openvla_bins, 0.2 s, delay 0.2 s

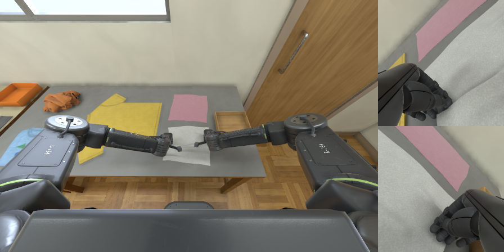R 99 83 744, 0 55 83, 0 -83 55, 0, tips 12 55 98, 18 39 104, 4 34 102, -11 38 102, -23 40 92. L -107 101 730, 0 55 84, 0 84 -55, 0, tips 13 -43 103, 19 -41 105, 6 -41 105, -11 -38 103, -23 -40 91. Base. Head 0 54. Camera 1446, 0 -58 -81

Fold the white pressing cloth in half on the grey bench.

127 123 127 128 128 128 0 127 120 133 129 133 131 128 132 129 128 129 128 128 130 128 127 124 126 128 128 128 0 126 136 135 129 124 131 128 125 130 128 126 128 127 126 129 128 128 128 128 128
